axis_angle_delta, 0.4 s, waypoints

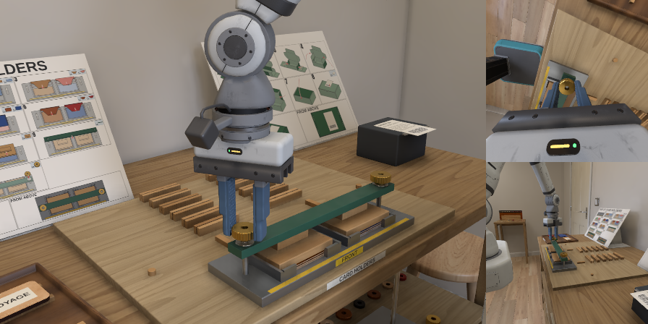R 441 215 915, 0 0 -100, 97 26 0, 30. Base. Camera 101 644 1191, 59 -74 -33, -79 -62 -2

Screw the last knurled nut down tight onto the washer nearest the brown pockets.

position: 0.0 0.0 0.1; rotation: 0.00 0.00 -1.00 55.7; gripper: 2.0
base: 0.0 0.0 0.0
